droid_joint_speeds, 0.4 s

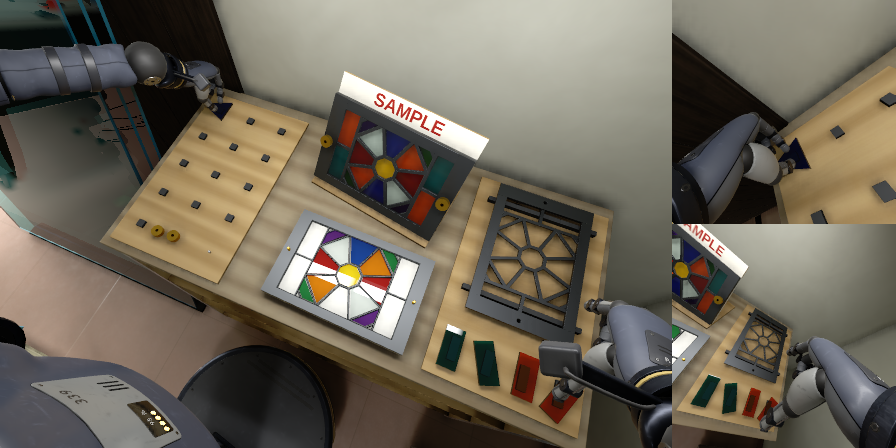R joints 11 107 -1 119 91 -59 32, 460 -402 249, 0 0 -100, 100 0 0, 72, tips 15 -12 123, 15 106 124, 6 44 74, -10 40 66, -21 39 60. L joints 100 58 -122 82 69 -38 50, 639 411 43, 0 0 -100, -99 -17 0, 3, tips 15 -34 124, 16 -60 125, 7 -44 75, -10 -40 66, -21 -39 59. Torso joints 672. Base. Camera 270 -194 708, 34 25 -91, 54 -84 -3

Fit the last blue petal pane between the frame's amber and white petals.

[-0.01, 0.00, 0.01, 0.00, 0.00, 0.00, 0.00, 0.25, 0.000, 0.000, 0.000, 0.000, 0.000, 0.000, 0.000, 0.000, 0.000, 0.000, 0.000, 0.000, 0.000, 0.000, 0.000, -0.02, -0.01, 0.00, -0.01, -0.01, 0.01, 0.01, 0.81, 0.000, 0.032, 0.000, -0.002, -0.032, 0.000, 0.000, 0.000, 0.000, 0.000, 0.000, 0.000, 0.000, 0.000, 0.000, 0.000, 0.000, 0.000, 0.000]
